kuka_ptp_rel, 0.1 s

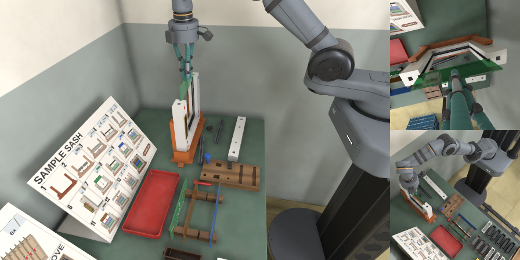R joints 16 1 42 62 -27 91 -71, 642 -179 1076, 0 0 -100, 44 -90 0, 9. Torso joints 825. Base. Camera 478 600 1468, 14 -76 -64, -99 -15 -3

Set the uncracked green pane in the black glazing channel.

PTP_REL {A1 -0.18, A2 0.28, A3 0.69, A4 2.02, A5 1.31, A6 -3.44, A7 1.21}
GRIP(0.0)
